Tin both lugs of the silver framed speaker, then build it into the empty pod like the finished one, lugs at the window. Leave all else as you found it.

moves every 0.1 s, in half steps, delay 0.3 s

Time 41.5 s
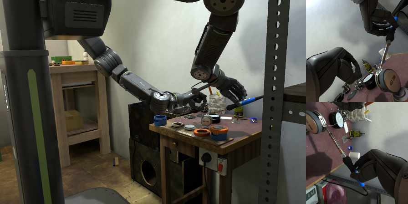C510 R575543465561573469546499589010t512526605i517550605m503548605r490543602l476545592e541460401 L551551494572563528443578474000t515466591i516458592m505463556r492465550l482466545e451504513

L498504501
R498500501 L497502500
hold
hold
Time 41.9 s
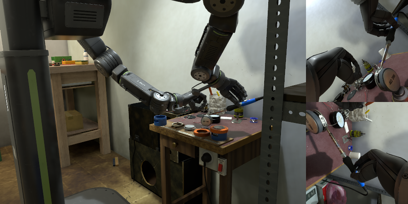C510 R576544465561573469546499589010t512526605i517550605m503548605r490543602l476545592e541461401 L551551494572563528443578474000t515466591i516458592m505463556r492465550l482466545e451504513

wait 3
R498500501 L498500501
hold
hold
R497498500
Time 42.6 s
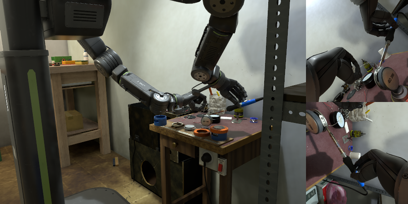C510 R576544465561573469546499589010t512526605i517550605m503548605r490543602l476545592e541461401 L551552494572563528443578474000t515466591i516458592m505463556r492465550l482466545e451504512

hold
Rt499519494m501495498
hold
hold
hold
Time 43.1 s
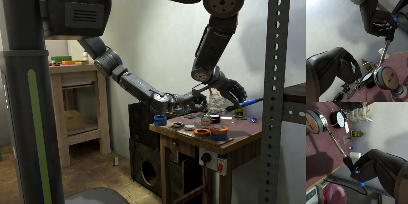C510 R576544466561574469546499589010t512526605i517550605m503548605r490543602l476545592e541461401 L551552494572563528443578474000t515466591i516458592m505463556r492465550l482466545e451504512

hold
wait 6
R498498501
hold
R500498503
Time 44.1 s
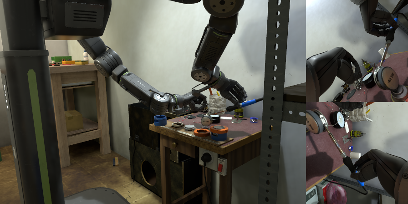C510 R576544466561573469546499589010t512526605i517550605m503549605r490543602l476545592e541461401 L551552494572563528443578474000t515466591i516458592m505463556r492465550l482466545e451504512

L500500500
hold
hold
hold
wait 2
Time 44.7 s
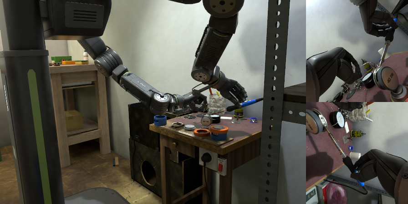C510 R576544466561573469546499589010t512526605i517550605m503549605r490543602l476545592e541461402 L551552494572563528443578474000t515466591i516458592m505463556r492465550l482466545e451504512

hold
hold
hold
hold
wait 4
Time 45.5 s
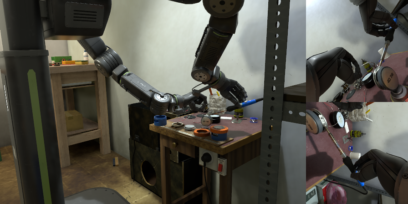C510 R576544466561573469546499589010t512526605i517550605m503549605r490543602l476545592e541461402 L551552494572563528443578474000t515466591i516458592m505463556r492465550l482466545e451504512

hold
hold
Rt501519493m500495498
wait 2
R502492499 L498492501
R503488497 L497488503
R508484501500496500500 L495484504497498503500
R514482504500490500500 L494484505491494505500
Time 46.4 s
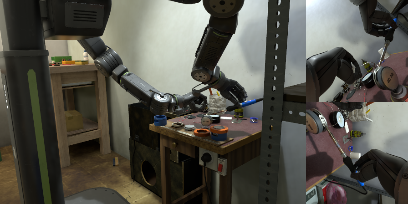C510 R576544466561573469546499589010t512526605i517550605m503549606r490543602l476545592e541461402 L551552494572563528443578474000t515466591i516458592m505463556r492465550l482466545e451504512

R525486510503480503500e503482495 L491488511482490510500
R539490517502470506500 L486494518473484515500
R550496523504460507500 L481500524465478520500
R556500528504454510500 L478508530457474524500e493502522
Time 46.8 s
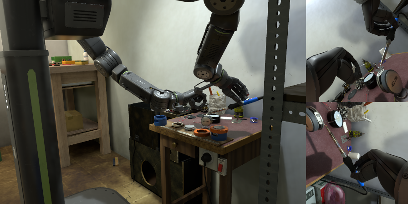C510 R578542466561574472543499590010t512526605i517550605m503549606r490543602l476545592e541460401 L551550495570565528442576470000t515466591i516458592m505463556r492465550l482466545e451504514

R553508528506454513500 L480514528453472525500e504492526
R548520524505458517500 L484524527451470527500e517482522
R534540518507470523500 L489536521451470529500i501504497e524482509
R521556511507480529500 L493544514451470529500i501505497r500500499e531478499
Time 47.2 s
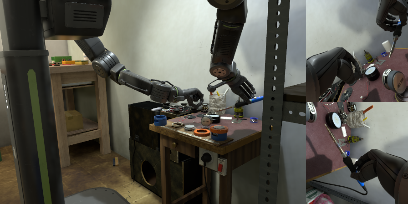C510 R587542471562577487521499598010t512526605i517550605m503549606r490543602l476545592e542457400 L547551499558579521439559448000t515466591i516458592m505463556r492465550l482466545e448506517

R510572505506490534500 L497554508451470529500t500496498m500500499l500500499e537476491
R503578503505496536500 L500556506454472527500e542472487
R498576501504500531500 L500556506460474524500e539474481
R496566501504500526500 L501548504467480521500e533478477
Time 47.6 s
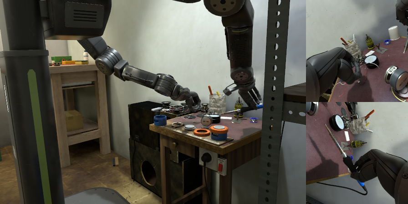C510 R593550474551586501504497600010t512526605i517550605m503549606r490543602l476545592e542460404 L545558502542591505443530424000t515466591i516458592m505463556r492465550l482466545e451503520

R494548500503500516500 L500538503476486515500
R494534500502500509500 L498528501485492508500
R496520501 L497520500493496504500
R497512500t500514496i500491497m501496499 L496514501t500497499i501504498
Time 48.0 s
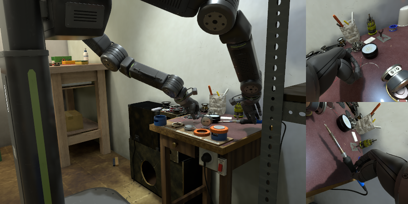C510 R592564474534594503504495600010t512526605i517550605m503549606r490543602l476545592e540470412 L545568502529595488452504412000t515466591i516458592m506463556r492465550l482466544e457499517

R496506501500500500500t500505499i500497499m500499500r500499500 Lt500499499i500501499
R497500500t500499500i500501500m500501500r500501500l500501500 Lt500501500i500499500
Rt500499500r500502500l500502500 Lt500502500
Rt500499500i500502500m500502500r500503500l500503500 Lt500502500i500498500
